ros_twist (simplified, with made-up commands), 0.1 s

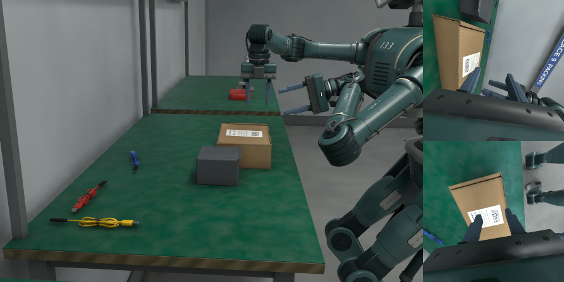R 483 -37 171, 1 -1 -100, -100 1 -1, 50. L 403 57 187, 96 0 -26, 26 -1 96, 56. Base. Camera 520 1418 441, 7 -96 -27, -100 -8 0

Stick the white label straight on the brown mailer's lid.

finished: true
